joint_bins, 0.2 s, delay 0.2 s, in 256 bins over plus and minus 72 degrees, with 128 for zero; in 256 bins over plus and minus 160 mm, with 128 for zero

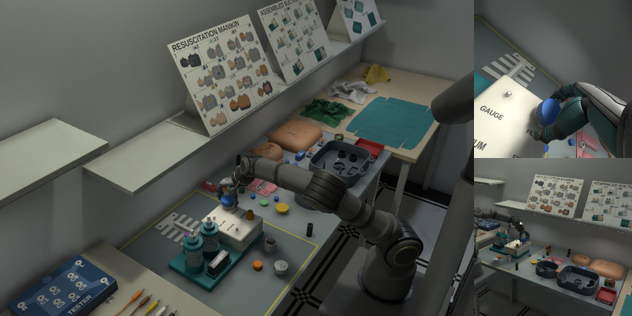R joints -43 47 -60 91 59 34 -24, 607 4 115, -2 1 -100, 98 -21 -2, 58, tips 13 4 105, 20 75 106, 6 74 105. Torso joints 515. Base. Camera -68 885 1018, 49 -68 -55, -81 -58 0

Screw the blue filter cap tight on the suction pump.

145 138 138 107 127 157 97 167 128 131 128 128 125 128 128 125 128 128 128 128 128
